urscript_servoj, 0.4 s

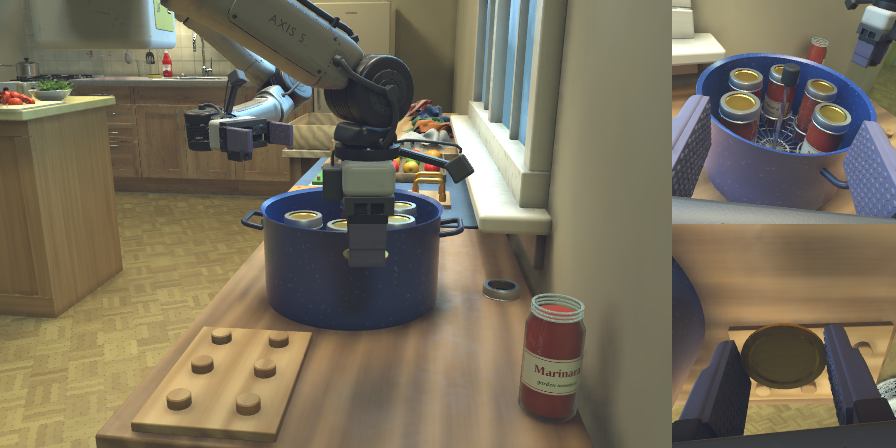R joints 70 85 -102 104 80 -60 28, 367 -523 162, 0 1 -100, -10 -99 -1, 50. L joints 49 15 -120 124 -56 -76 -86, 262 -104 229, 68 -74 0, -74 -68 0, 86. Torso joints 436. Base. Camera 258 -1162 378, 11 95 -28, 99 -12 0
servoj([1.2150, 1.4764, -1.7750, 1.8194, 1.3954, -1.0414, 0.4959]) # right
rq_move(120) # right
servoj([0.8558, 0.2541, -2.1015, 2.1677, -0.9819, -1.3270, -1.4927]) # left
rq_move(21) # left
set_torso([0.436])
set_base([0.000, 0.000, 0.0000])

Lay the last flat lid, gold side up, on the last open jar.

servoj([1.2951, 1.2538, -1.7902, 1.3781, 1.5793, -1.0849, 0.3187]) # right
rq_move(134) # right
servoj([0.8556, 0.2551, -2.1025, 2.1664, -0.9834, -1.3257, -1.4908]) # left
